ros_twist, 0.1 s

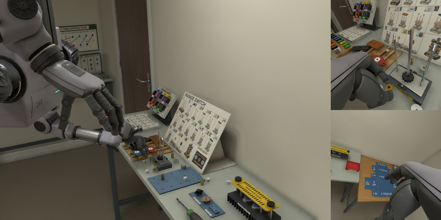R 325 -311 514, 0 0 -100, 100 0 0, 96, tips 15 -12 123, 26 105 124, 5 106 125, -16 106 122, -40 102 103. L 286 429 61, 42 -5 -91, 2 -100 6, 1, tips 14 -33 124, 21 -56 126, 5 -44 67, -12 -41 59, -27 -39 54. Base. Camera 554 -887 752, -12 94 -33, 99 11 -4

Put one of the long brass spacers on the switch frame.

right_twist: {linear: {x: 0.000, y: 0.000, z: 0.000}, angular: {x: 0.00, y: 0.00, z: 0.00}}
right_gripper: {position: 0.096}
right_thumb: {thumb_x: 0.000, thumb_y: 0.000, thumb_z: 0.000}
right_index: {index_x: 0.000, index_y: 0.000, index_z: 0.000}
right_middle: {middle_x: 0.000, middle_y: 0.000, middle_z: 0.000}
right_ring: {ring_x: 0.000, ring_y: 0.000, ring_z: 0.000}
right_little: {little_x: 0.000, little_y: 0.000, little_z: 0.000}
left_twist: {linear: {x: 0.027, y: 0.041, z: 0.229}, angular: {x: 0.00, y: 0.00, z: 0.00}}
left_gripper: {position: 0.000}
left_thumb: {thumb_x: 0.000, thumb_y: 0.000, thumb_z: 0.000}
left_index: {index_x: 0.000, index_y: 0.000, index_z: 0.000}
left_middle: {middle_x: 0.000, middle_y: 0.000, middle_z: 0.000}
left_ring: {ring_x: 0.000, ring_y: 0.000, ring_z: 0.000}
left_little: {little_x: 0.000, little_y: 0.000, little_z: 0.000}
cmd_vel: {linear: {x: 0.000, y: 0.000}, angular: {z: 0.00}}
